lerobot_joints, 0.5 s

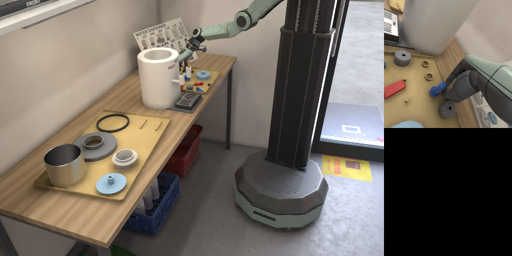R joints 99 38 34 44 -60 -83, 112 -656 837, 7 -5 -100, 81 -58 9, 2, tips 19 40 149, 22 69 150, 8 52 88, -13 48 78. Torso joints 772. Base. Camera 1676 371 1683, -71 -44 -55, -50 86 -4
{"j1.pos": 99.2, "j2.pos": 38.4, "j3.pos": 34.5, "j4.pos": 44.0, "j5.pos": -59.8, "j6.pos": -82.5, "grip.pos": 1, "thumb_x.pos": 19.4, "thumb_y.pos": 39.9, "thumb_z.pos": 148.7, "index_x.pos": 21.6, "index_y.pos": 68.6, "index_z.pos": 150.1, "middle_x.pos": 8.3, "middle_y.pos": 52.4, "middle_z.pos": 87.6, "ring_x.pos": -13.3, "ring_y.pos": 48.5, "ring_z.pos": 77.9, "t1.pos": 771.6, "forward.pos": 0.0, "left.pos": 0.0, "turn_left.pos": 0.0}

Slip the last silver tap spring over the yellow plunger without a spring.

{"j1.pos": 98.6, "j2.pos": 31.8, "j3.pos": 55.8, "j4.pos": 38.4, "j5.pos": -68.5, "j6.pos": -68.3, "grip.pos": 0, "thumb_x.pos": 20.4, "thumb_y.pos": 50.0, "thumb_z.pos": 146.0, "index_x.pos": 22.5, "index_y.pos": 60.2, "index_z.pos": 147.7, "middle_x.pos": 8.3, "middle_y.pos": 52.1, "middle_z.pos": 80.3, "ring_x.pos": -13.3, "ring_y.pos": 49.0, "ring_z.pos": 72.1, "t1.pos": 771.6, "forward.pos": -0.2, "left.pos": 0.0, "turn_left.pos": 0.0}
